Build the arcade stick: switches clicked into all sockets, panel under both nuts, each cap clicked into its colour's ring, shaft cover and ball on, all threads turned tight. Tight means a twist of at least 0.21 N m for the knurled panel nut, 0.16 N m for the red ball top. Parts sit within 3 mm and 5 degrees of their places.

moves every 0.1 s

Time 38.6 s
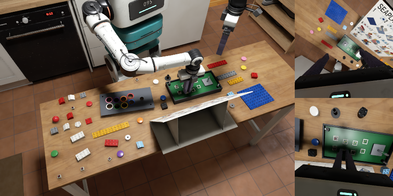C557 R552754428500600500595500531013e479683412 L586685447500600500458500409128e594617521

R500511500
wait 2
R500507499
R500504499
R500501499
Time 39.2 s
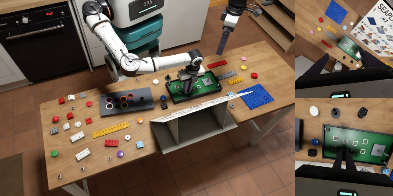C557 R552755428500600500595500531013e479683412 L586686447500600500458500409128e594617521

R500499499
hold
hold
R500498499500500500510
R500498499500500500507
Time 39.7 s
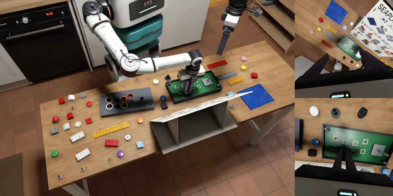C557 R552755428500600500595500531013e478683412 L586685447500600500458500409128e594617521

hold
R500499500
R498495500
R496485499
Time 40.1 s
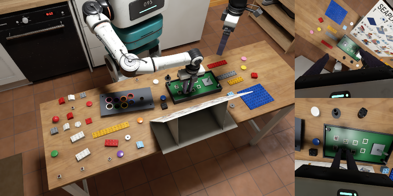C557 R551752427500600500595500531020e478682411 L586686447500600500458500409128e594617521

R486480495500501500503
R469484488500503500500
R455491481500505500500
R449497478500508500500
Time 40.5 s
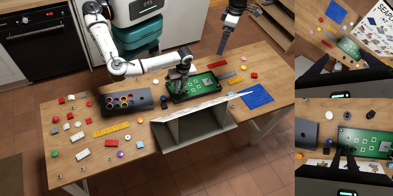C557 R536746421501600499597499525023e466679403 L586686447500600500458500409128e594617521

R448500477500510501500e448504483
R448501475501511501500
R449502473501512501500
R451502470500512501500
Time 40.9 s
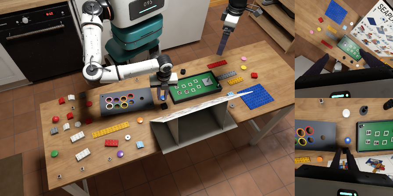C557 R514746409501600500600499508023e442680397 L586686447500600500458500409128e594617521

R453502468500512501500
R454502466501512501500
R455502464501511501500
R457501463500511501500
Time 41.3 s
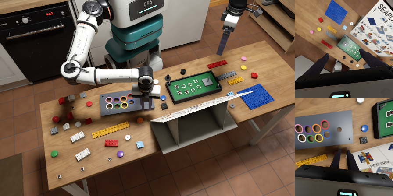C557 R493747394500600500600500490023e420678397 L586686447500600500458500409128e594617521

R459501461499512501500
R460502459500512500500
R461502458500512500500
R463501456500512500500
